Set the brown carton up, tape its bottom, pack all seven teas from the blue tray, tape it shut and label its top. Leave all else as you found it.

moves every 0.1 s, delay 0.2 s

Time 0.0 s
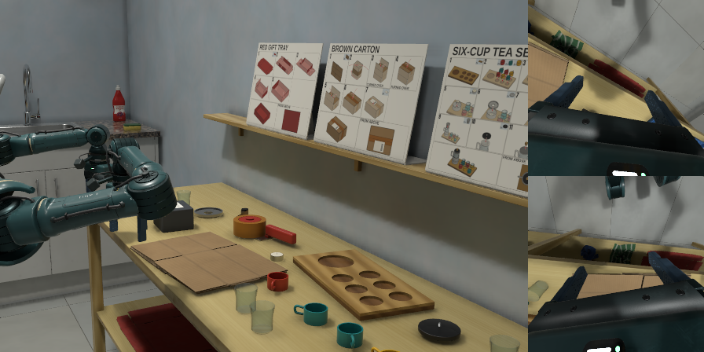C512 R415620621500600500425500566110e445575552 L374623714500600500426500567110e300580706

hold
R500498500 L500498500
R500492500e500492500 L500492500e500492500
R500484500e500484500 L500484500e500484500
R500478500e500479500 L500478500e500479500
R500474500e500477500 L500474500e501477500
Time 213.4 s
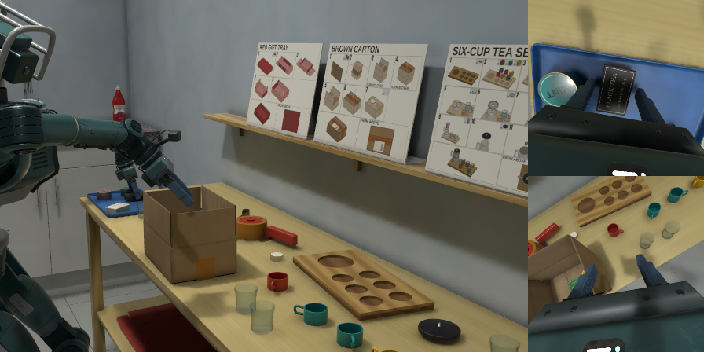C512 R458593610566575511516500401070e386540538 L378649837528595513541500409072e307570786

L499500500500500500497
hold
L500500500500500500497
hold
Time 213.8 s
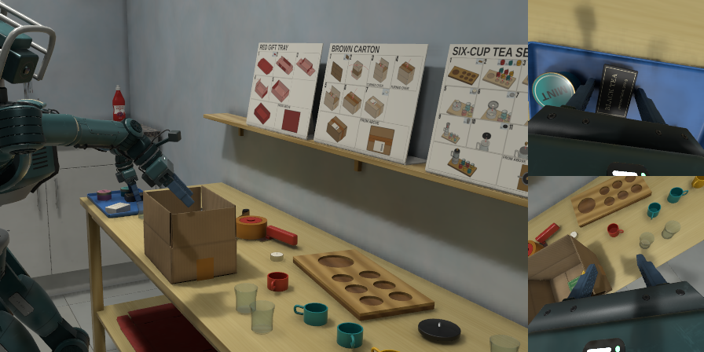C512 R458593610566574511516500401070e386540538 L377650837528595513541500409069e308570786

L500500500500500500497
hold
L500500500500500500497
hold
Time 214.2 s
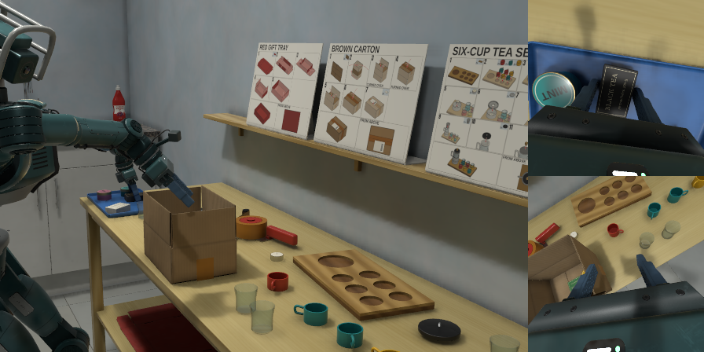C512 R458593610566574511516500401070e386540538 L377650837528595513541500409063e308570786

L500500500500500500497
hold
L500500500500500500497
hold
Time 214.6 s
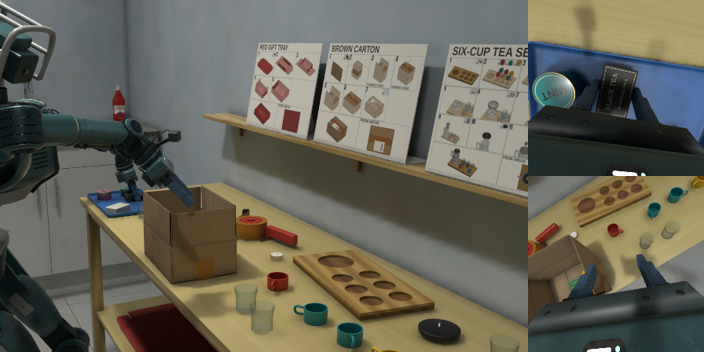C512 R458593610566574511516500401070e386540538 L377650837528595513541500409057e308570786

L500500500500500500497
hold
L500500500500500500497
hold
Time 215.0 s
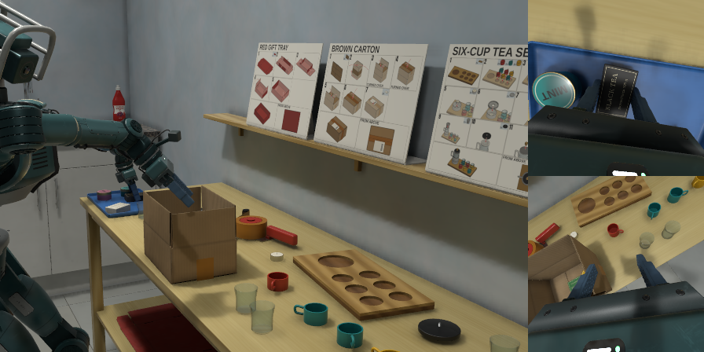C512 R458593610566574511516500401070e386540538 L377650837528595513541500409052e308570786

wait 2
L500485500e494497500
L501470499e489497498
L503464493500501500500
L507465485500504500500
L513466469500508499500
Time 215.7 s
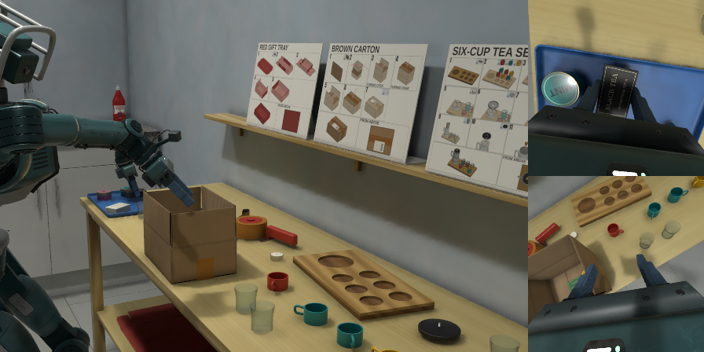C512 R458593610566575511516500401070e386540538 L377644837528595513541500409052e305569786

L518468454499511498500
L521468445499512498500e492506497
L523469443499513499500
L523469443499514499500
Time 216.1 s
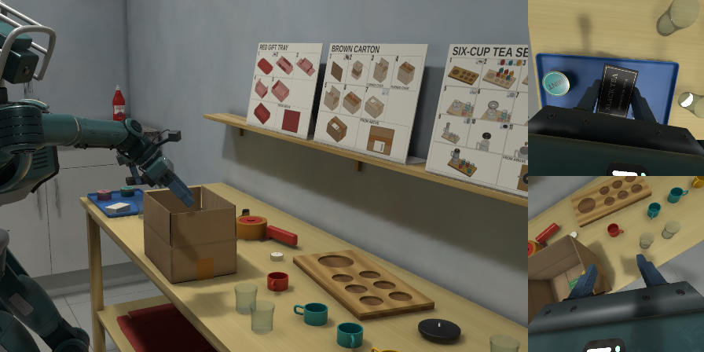C512 R458593610566574511516500401070e386540538 L382629825531595509531499405052e299570784

L523470441499514498500
L523470442498513498500
L522469443498514499500
L523469443499514499500
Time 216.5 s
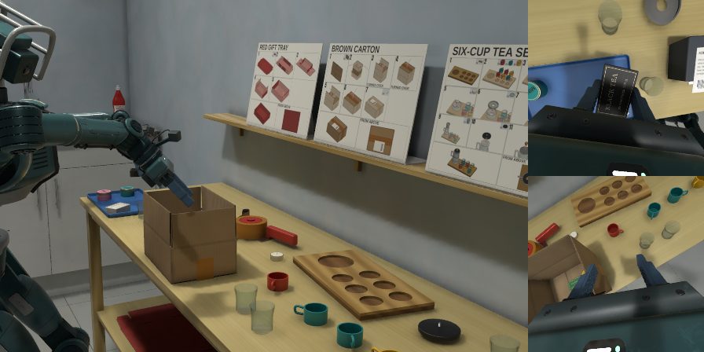C512 R458593610566574511516500401070e386540538 L392616800534594503512499401052e299570784

L523470442499514498500
L523474442499514498500
L524478441499514498500
L525484440499514498500
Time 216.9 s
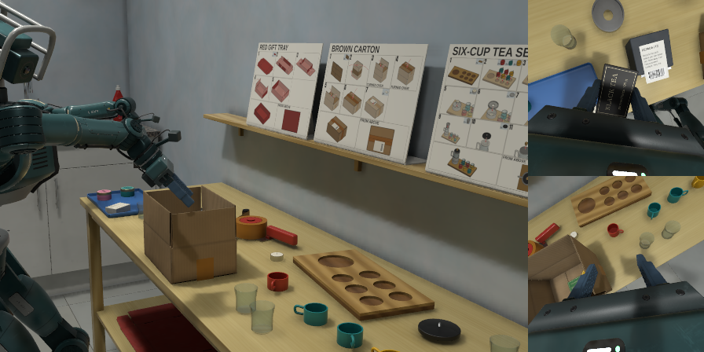C512 R458593610566574511516500401070e386540538 L401603775536593495491498400052e308566787

L526488439498514498500e542481500
L527493438498515498500e545478497
L527496439499515498500e548478493
L528498439499515498500e552481488
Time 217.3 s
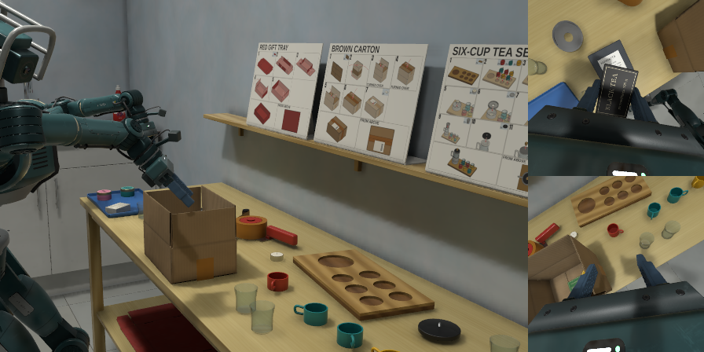C512 R458593610566574511516500401070e386540538 L413595746536592484468497405052e330557787

L529497438499515498500e554482483
L528498438499515498500e554484478
L527497438499515498500e553487473
L528497438499515498500e552491469
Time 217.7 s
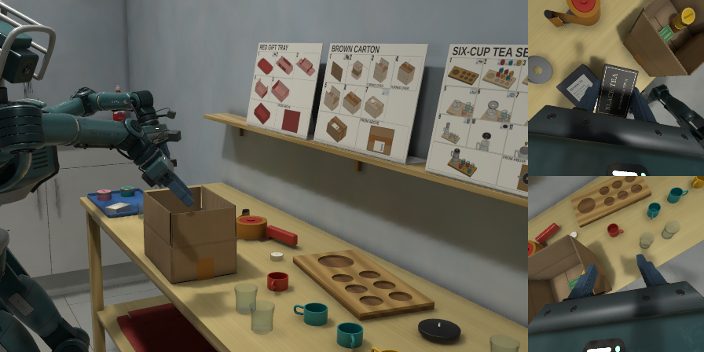C512 R458593610566574511516500401070e386540538 L424594722534591477449497414052e348550783

L528498438499515497500e549494465
L528498437499516497500e546495461
L528497439499515498500e543498457
L528497438499515498500e540500453
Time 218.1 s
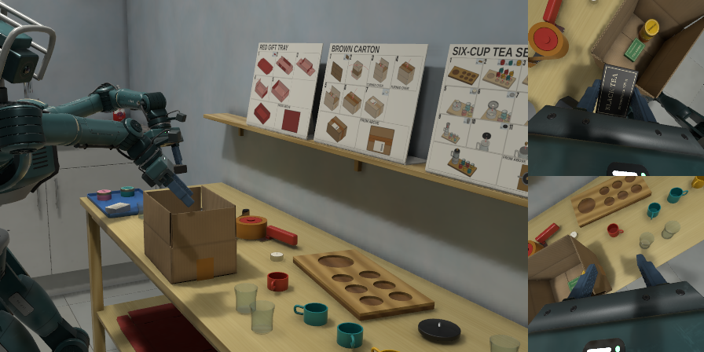C512 R458593610566574511516500401070e386540538 L435593695530590469431498427052e371546770

L528497438499515498500e536502449
L528497439499515497500e532505446
L526497443499514497500e526507447
L517499465499509498500e515505466
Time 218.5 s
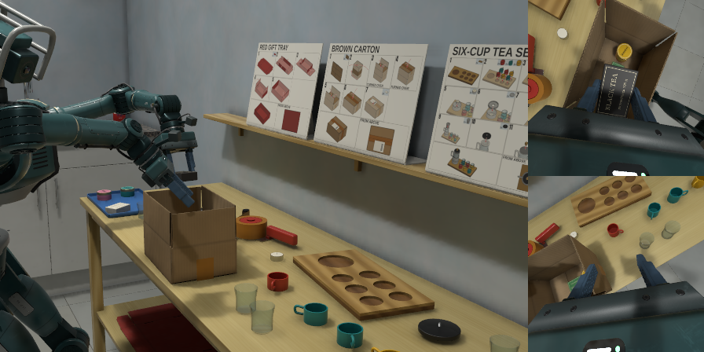C512 R458593610566575511516500401070e386540538 L447592668524589462416499445052e388545749

L507499489
hold
hold
hold
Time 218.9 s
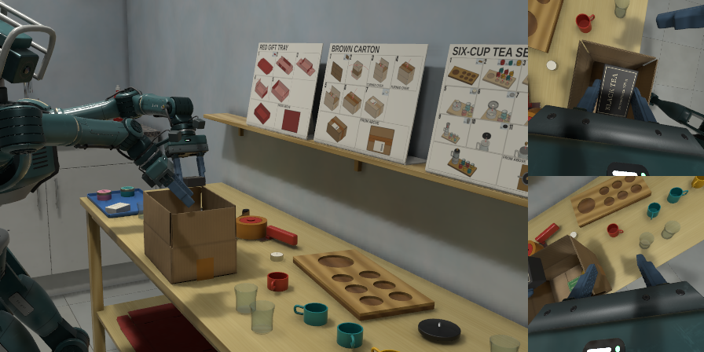C512 R458593610566574511516500401070e386540538 L453591651520589458410500457052e396547734

hold
L495517512507500504500
L491535521514500507500
L492544517512500506500
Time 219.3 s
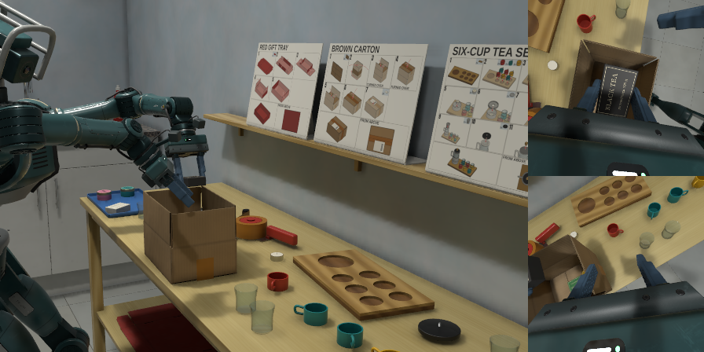C512 R458593610566575511516500401070e386540538 L454591652521588458410500457052e396547734

L496545508506499503500
L498548503
L499549501501500500500
L500549500
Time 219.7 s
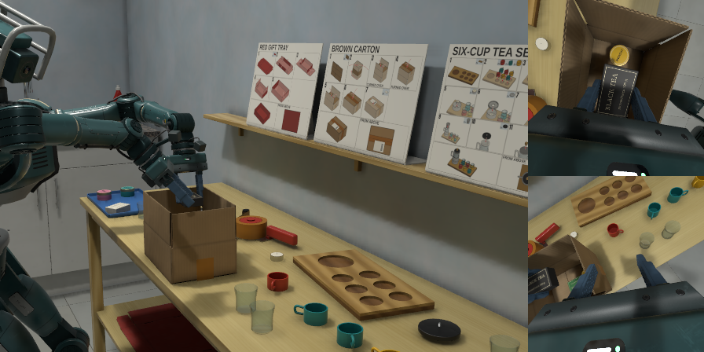C512 R458593610566575511516500401070e386540538 L451609658514595472410500456052e397552733

L500549500
L499543501
L499537501
L500527500
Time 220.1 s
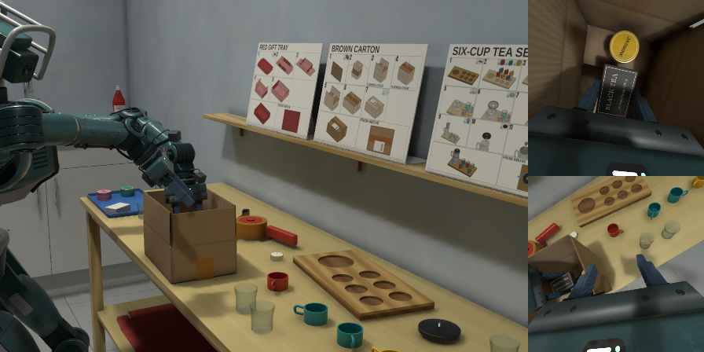C512 R458593610566574511516500401070e386540538 L451630658513595472410500456052e398563732

L500518500
L500509500
hold
hold
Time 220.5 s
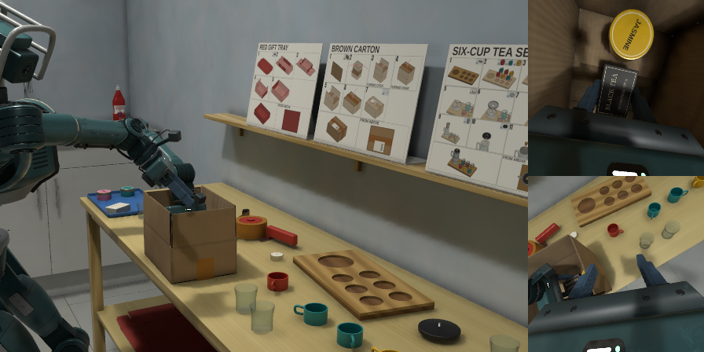C512 R458593610566574511516500401070e386540538 L451643658513595472410500456052e398570730

L500501500500500500514
hold
hold
hold
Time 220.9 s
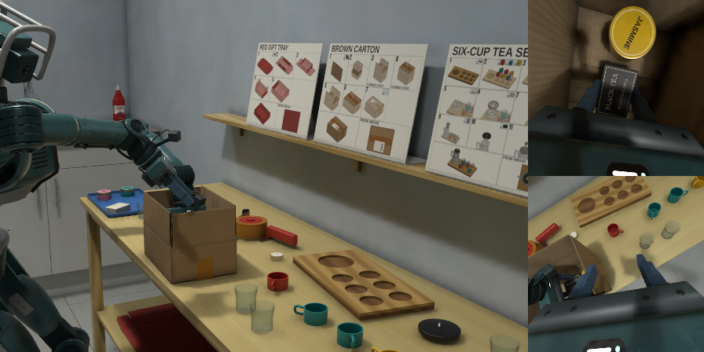C512 R458593610566574511516500401070e386540538 L451643658514595472410500456052e398570731

hold
hold
L500480500e500486503
L500459500e501475504
L500450500e499472505
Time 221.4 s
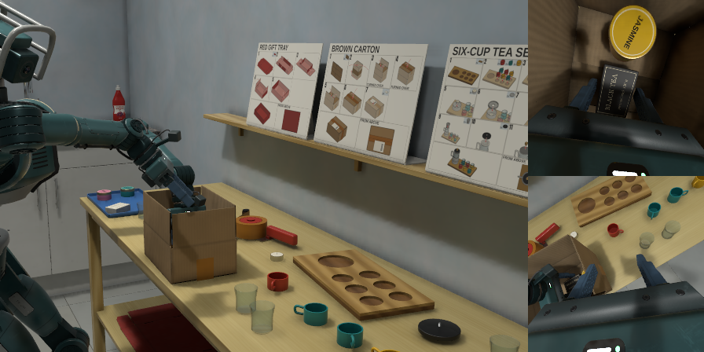C512 R458593610566574511516500401070e386540538 L451644658514595472410500456066e398570730

L500452500e498474504
L501453500
L501452500
L499453501
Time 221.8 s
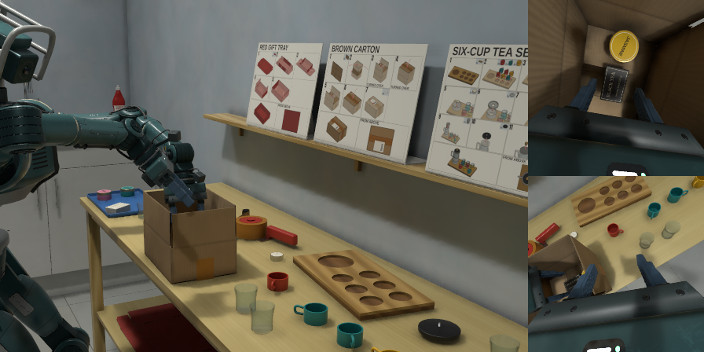C512 R458593610566575511516500401070e386540538 L451625658514595472410500456066e398559733

L497457504500498500500
L489468518500491500500
L481480534500484500500
L473490547500479500500
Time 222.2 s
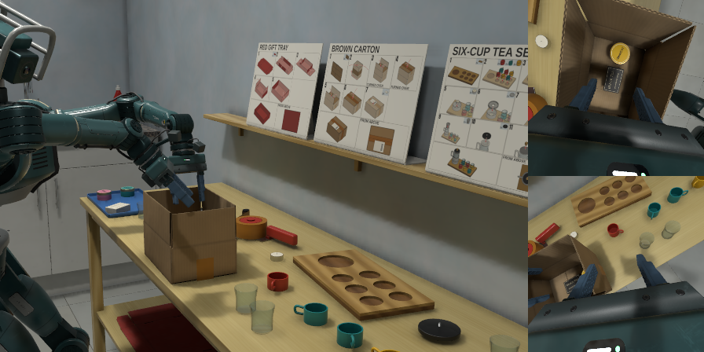C512 R458593610566574511516500401070e386540538 L450605659514595472410501455066e396549734

L468497553500476500500
L466499556500475500500e462488549
L466500558500474500500
L466500557500474501500
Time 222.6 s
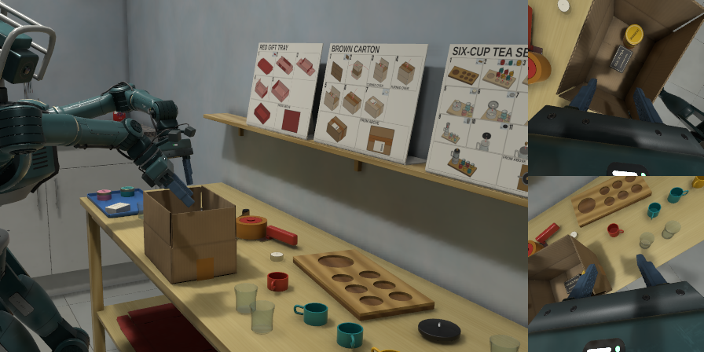C512 R458593610566574511516500401070e386540538 L439599677522595477427501432066e386543752

L465500557500474501500
L465499557501475500500
L465499558501475500500e447508532
L465500558500474501500e445512528
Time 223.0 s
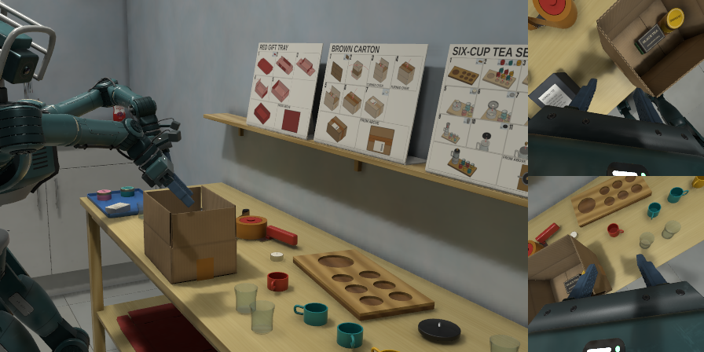C512 R458593610566575511516500401070e386540538 L425599702529595486458500409066e366542771

L464500557500474501500
L464501558501474501500
L464503558501474501500
L464505557501475501500
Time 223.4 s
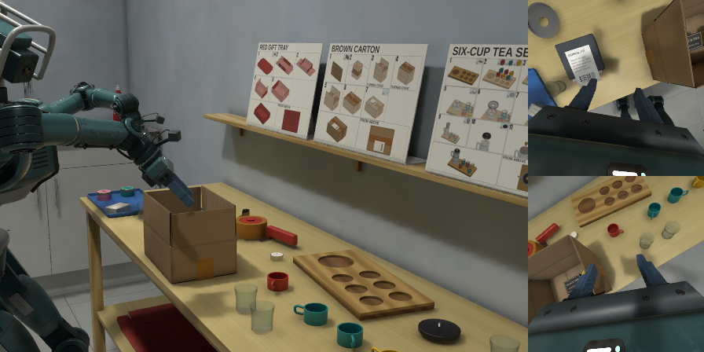C512 R458593610566574511516500401070e386540538 L407598730532595499499499400066e335551786

L464508557501475501503
L464511557501474501500
L464513557500474501500e449538490
L464514556500475500500e453537485
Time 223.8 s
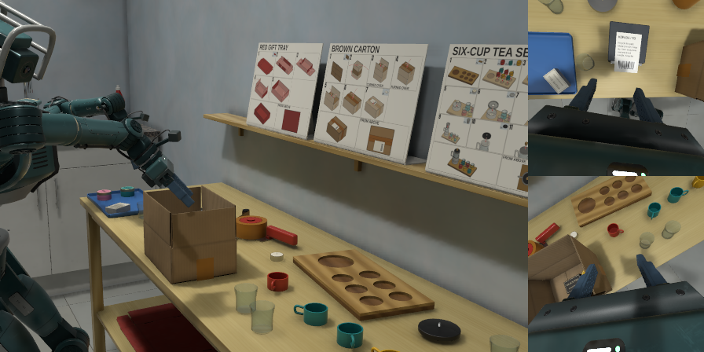C512 R458593610566574511516500401070e386540538 L394600751530595510532500405069e317562788

L464515556501475501500e458532483
L464515557501475501500e464525481
L464515557501475501503e469520481
L463515557501474501500e474515483
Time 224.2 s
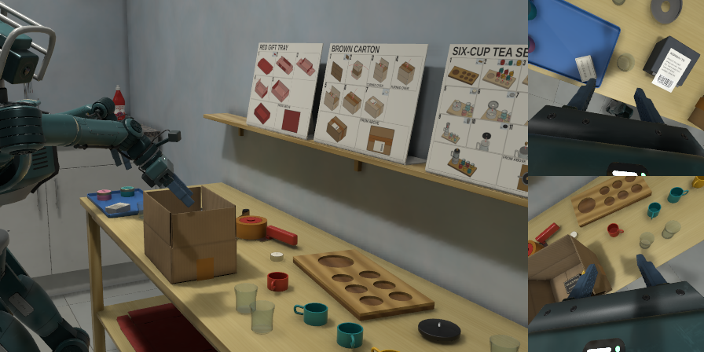C512 R458593610566574511516500401070e386540538 L377606778523595520568499427069e292580780

L465514553501476501500e480510486
L477509534501485501500
L491503513
hold
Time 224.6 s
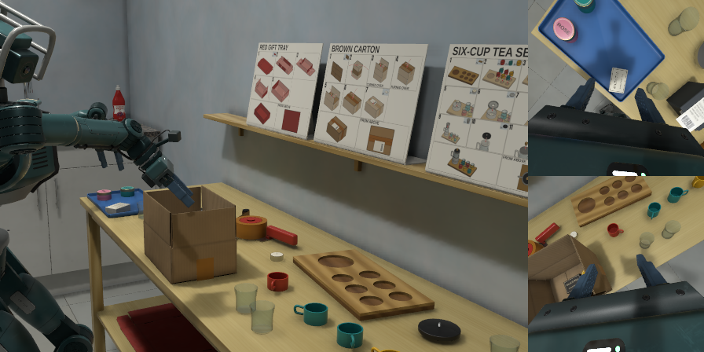C512 R458593610566575511516500401070e386540538 L363612798515595527588499452072e285585774

hold
hold
hold
B500498499
B499491497
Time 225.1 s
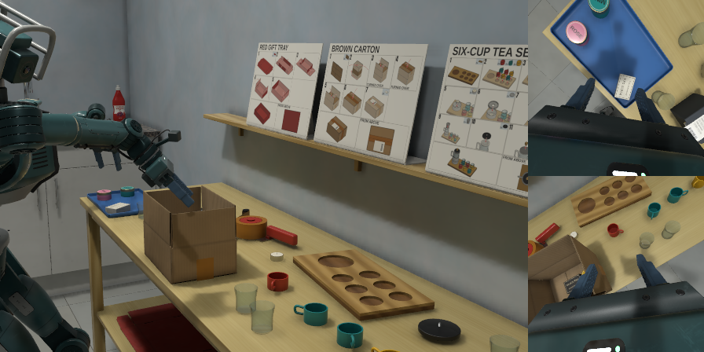C512 R458593610566574511516500401070e386540538 L361613802514595528590500456072e284585774

B499484494
B499480493
B499482494
B499490497
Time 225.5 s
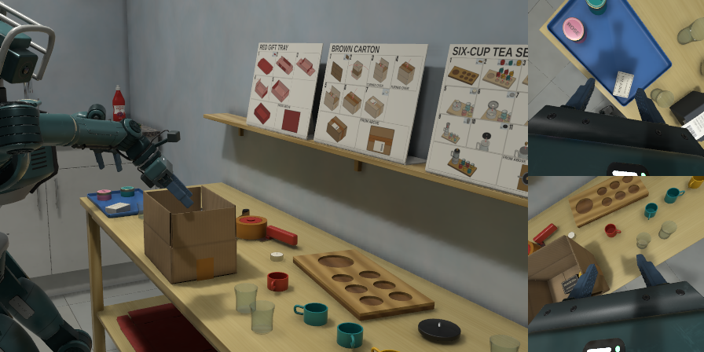C512 R458593606566574510516500401070e385540534 L363613798514595528589500455072e285585771

hold
hold
hold
hold
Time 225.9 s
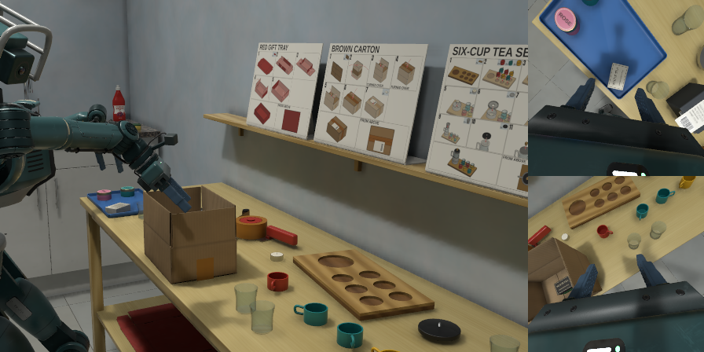C512 R457593598566574510514500401070e384540528 L365612792514595528589500454072e287585766

hold
hold
L503520499
L505539498e496501497
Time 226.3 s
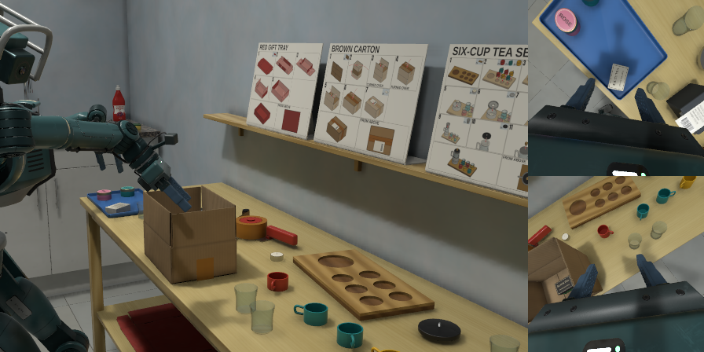C512 R458593599566574510514500401070e384540529 L365613793514595528589500454072e287585766

L505547498e497503497
L505543498e499503498
L503527498
L501509499
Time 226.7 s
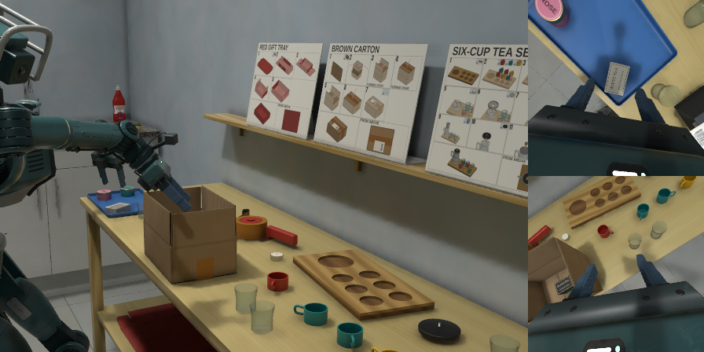C512 R457593599566575510514500401070e384540529 L367628792514595528589500454072e286585765

hold
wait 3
L500499501
hold
hold
